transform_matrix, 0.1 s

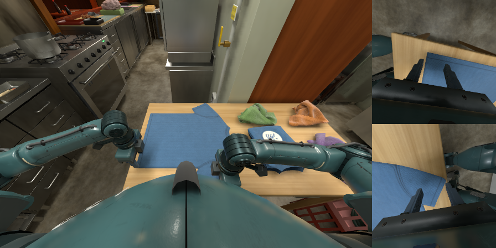R 253 -123 849, -1 0 -100, -100 0 1, 57. L 334 195 849, 0 -1 -100, 100 -1 0, 51. Base. Head 0 49. Camera 107 0 1317, 66 0 -75, 0 -100 0
right matrix: -0.004 -1.000 -0.007 0.253 -1.000 0.004 -0.003 -0.123 0.003 0.007 -1.000 0.849; gripper: 0.057
left matrix: 0.005 1.000 -0.001 0.334 1.000 -0.005 -0.005 0.195 -0.005 -0.001 -1.000 0.849; gripper: 0.051
base: 0.000 0.000 0.000
head: 0.001 0.851

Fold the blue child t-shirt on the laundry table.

right matrix: -0.004 -1.000 -0.015 0.253 -1.000 0.004 -0.003 -0.124 0.003 0.015 -1.000 0.838; gripper: 0.046
left matrix: 0.005 1.000 0.000 0.334 1.000 -0.005 -0.007 0.196 -0.007 0.000 -1.000 0.838; gripper: 0.038
head: 0.002 0.851
